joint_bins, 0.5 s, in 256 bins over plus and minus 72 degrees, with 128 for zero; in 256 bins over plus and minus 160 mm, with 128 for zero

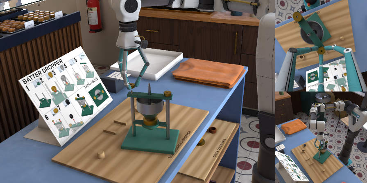R joints 91 17 -86 83 -90 94 -164, 519 50 247, 0 0 -100, 65 76 0, 22, tips 0 -16 199, 16 9 199, -15 9 199. Torso joints 476. Base. Camera -232 905 765, 58 -69 -43, -78 -63 -5

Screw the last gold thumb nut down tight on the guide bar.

126 128 127 128 126 126 128 10 128 128 128 127 128 127 128 129 127 128 128 128 128
